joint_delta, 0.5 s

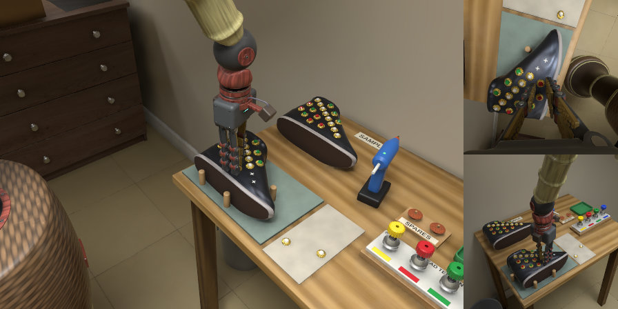R joints -3 29 19 104 1 27 -114, 572 33 108, 1 1 -100, -89 -45 -2, 24. Torso joints 265. Camera 226 -577 694, 38 68 -63, 88 -48 0

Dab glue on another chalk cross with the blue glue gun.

R490482487494436523567540
